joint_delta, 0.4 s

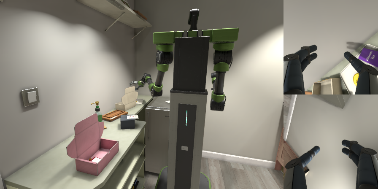R joints 0 -6 138 -24 -105 -37, 527 -268 210, 87 -1 -49, 40 61 68, 57, tips 0 -37 145, 12 36 146, -12 37 146. L joints 34 22 93 -20 -81 78, 514 696 189, -11 94 -33, 54 -22 -81, 70, tips 0 44 145, 12 -43 147, -12 -43 147. Torso joints 650. Base. Camera -1287 -42 540, 92 31 -23, 32 -95 0

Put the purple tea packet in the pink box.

R500500501500500500501t500500500i500500500m500500500 L528591367603557881500t500500500i500500500m500500500 B500500500
